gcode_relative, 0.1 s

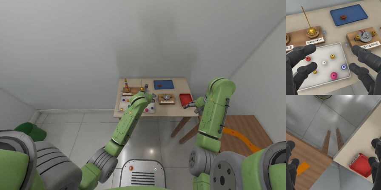R 409 -314 1009, -1 0 -100, 78 63 0, 126, tips 18 -74 147, 18 74 147, -18 74 147, -18 -74 147. L 562 -13 979, 69 -19 -70, -26 -97 0, 60, tips 18 38 147, 18 -38 147, -18 -38 147, -18 38 147. Base. Camera 106 2 1602, 59 2 -80, 4 -100 0

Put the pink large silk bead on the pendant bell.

T1 G91 G1 X0.0 Y-0.3 Z-4.3
T2 G91 G1 X0.0 Y0.2 Z-3.8 A0.0 B0.0 C0.0 S59.9
